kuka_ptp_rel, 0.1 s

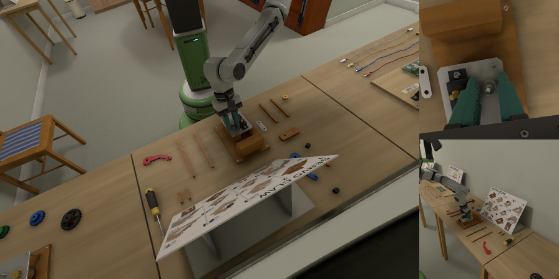R joints -80 78 116 122 -46 -68 107, 684 123 73, 32 11 -94, 31 -95 0, 26. Torso joints 498. Base. Camera 1143 67 648, -58 -6 -81, 11 98 -15

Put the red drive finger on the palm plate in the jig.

PTP_REL {A1 0.02, A2 0.72, A3 -0.78, A4 0.80, A5 -0.90, A6 -0.56, A7 -0.16}
